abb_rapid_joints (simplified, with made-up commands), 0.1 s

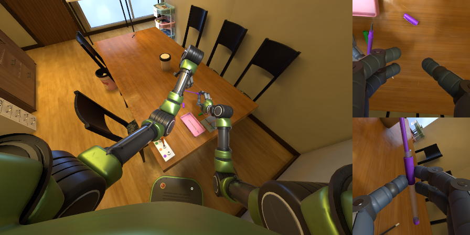R joints -3 6 112 29 -77 3, 672 -108 159, 95 30 -12, 24 -41 88, 5, tips 0 -12 145, 12 10 146, -12 10 146. L joints -24 50 74 -30 -97 -130, 711 -6 210, 3 -9 -100, 81 58 -3, 26, tips 0 22 146, 12 -21 147, -12 -21 147. Torso joints 519. Base. Camera 104 5 741, 54 5 -84, 9 -100 0
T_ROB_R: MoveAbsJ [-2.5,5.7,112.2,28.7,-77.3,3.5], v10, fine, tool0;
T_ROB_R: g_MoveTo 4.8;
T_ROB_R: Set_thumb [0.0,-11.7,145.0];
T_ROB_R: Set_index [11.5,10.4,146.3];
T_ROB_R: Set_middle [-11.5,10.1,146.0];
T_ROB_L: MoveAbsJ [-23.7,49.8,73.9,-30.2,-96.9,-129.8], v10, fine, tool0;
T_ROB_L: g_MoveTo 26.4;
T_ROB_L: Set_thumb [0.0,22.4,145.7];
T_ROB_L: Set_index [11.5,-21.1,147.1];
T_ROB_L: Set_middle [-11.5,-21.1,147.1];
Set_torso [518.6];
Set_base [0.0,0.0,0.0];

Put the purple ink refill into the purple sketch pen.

T_ROB_R: MoveAbsJ [1.9,11.6,108.8,45.4,-89.1,5.8], v800, fine, tool0;
T_ROB_R: g_MoveTo 0.0;
T_ROB_R: Set_thumb [0.0,3.2,138.4];
T_ROB_R: Set_index [11.5,-2.2,141.3];
T_ROB_R: Set_middle [-11.5,-2.0,140.9];
T_ROB_L: MoveAbsJ [-16.8,48.2,76.0,-24.4,-98.0,-111.7], v300, fine, tool0;
T_ROB_L: g_MoveTo 32.1;
T_ROB_L: Set_thumb [0.0,25.9,145.7];
T_ROB_L: Set_index [11.5,-24.7,147.1];
T_ROB_L: Set_middle [-11.5,-24.7,147.1];
